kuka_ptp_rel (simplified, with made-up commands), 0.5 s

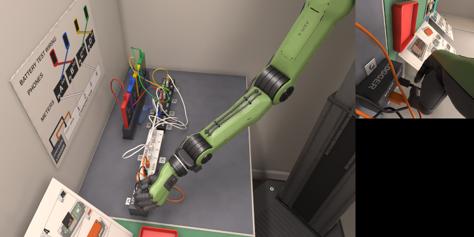R joints 18 4 57 -5 -71, 660 -242 79, 67 -61 -43, 67 74 -2, 3, tips 18 34 107, 18 60 108, 6 44 74, -10 40 66. Torso joints 876. Base. Camera 807 157 824, -41 -55 -73, -80 60 0

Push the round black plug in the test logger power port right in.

PTP_REL {A1 -0.11, A2 0.05, A3 0.30, A4 -0.18, A5 0.04}
GRIP(0.0)
SET_thumb({thumb_x 0.5, thumb_y 4.3, thumb_z 0.2})
SET_index({index_x 1.2, index_y -5.5, index_z 0.1})
